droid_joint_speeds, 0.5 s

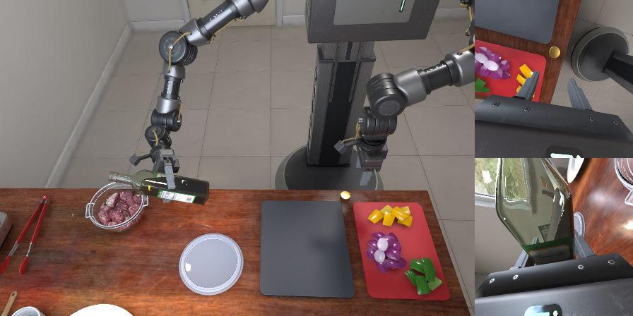R joints 18 64 -65 60 42 30 150, 551 -593 126, 94 32 -11, 3 -41 -91, 61. L joints 88 -7 -111 82 -70 0 89, 479 -30 125, 1 0 -100, -100 0 -1, 56. Torso joints 794. Camera 1135 -288 963, -65 -10 -76, -6 100 -8

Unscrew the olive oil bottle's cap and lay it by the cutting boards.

[-0.17, -0.19, 0.40, -0.14, -0.09, 0.25, 0.37, 0.53, 0.36, 0.31, 0.03, 0.62, 0.00, 0.14, 0.28, 0.45, 0.001]
